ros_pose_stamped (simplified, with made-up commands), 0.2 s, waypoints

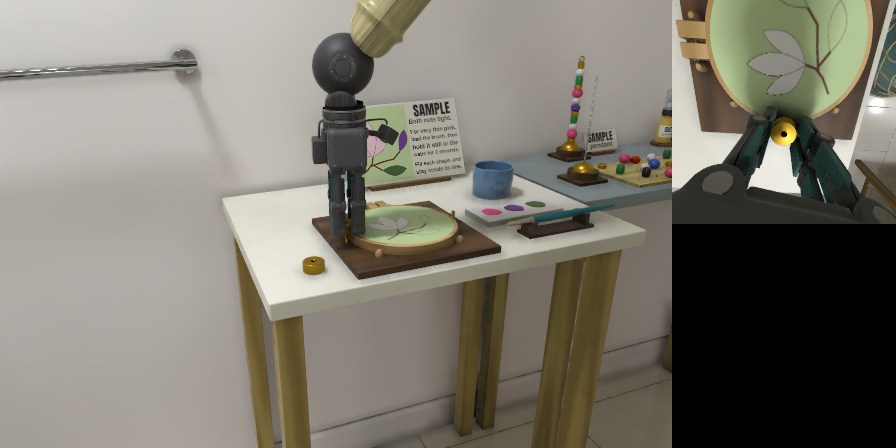R 761 -115 52, 0 0 -100, -76 65 0, 29. Base. Camera 234 450 351, 65 -66 -37, -72 -69 -3
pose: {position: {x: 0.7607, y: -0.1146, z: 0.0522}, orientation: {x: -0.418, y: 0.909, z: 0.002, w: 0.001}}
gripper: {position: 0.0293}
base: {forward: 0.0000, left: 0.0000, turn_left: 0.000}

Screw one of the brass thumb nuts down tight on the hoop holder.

pose: {position: {x: 0.7603, y: -0.1146, z: 0.0530}, orientation: {x: -0.433, y: 0.902, z: -0.001, w: 0.000}}
gripper: {position: 0.0213}
